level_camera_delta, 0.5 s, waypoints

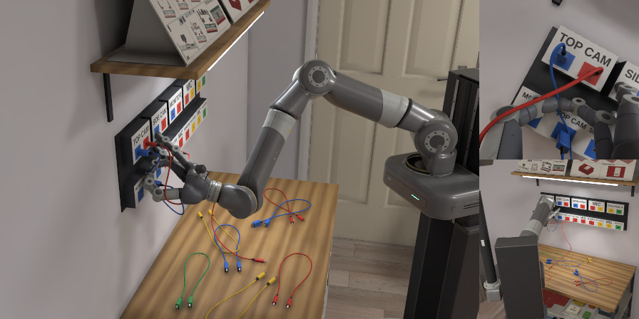R -246 699 1406, -96 -28 7, 19 -43 88, 0, tips 0 -13 158, 30 106 171, 0 5 160, -30 108 170. Base. Camera 1852, 0 42 91, 100 -1 0

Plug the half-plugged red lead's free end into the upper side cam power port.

R503497504500500500501t500507496i500491505m500486491r500494503 B500500500
